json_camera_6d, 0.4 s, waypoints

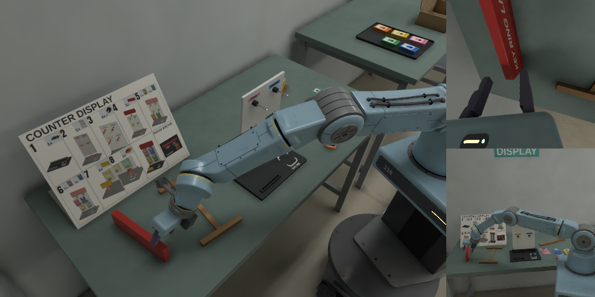R -137 210 879, -40 73 56, 55 -30 78, 50. Base. Camera 850, 0 -71 -70
{"arm": {"position": [-0.137, 0.210, 0.879], "rotation": [-0.733, -0.621, 0.278, 0.549, -0.298, 0.781], "gripper": 0.050}, "base": [0.000, 0.000, 0.000]}

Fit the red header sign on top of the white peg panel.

{"arm": {"position": [-0.145, 0.246, 0.897], "rotation": [-0.725, -0.632, 0.273, 0.552, -0.298, 0.778], "gripper": 0.045}, "base": [0.000, 0.000, 0.000]}
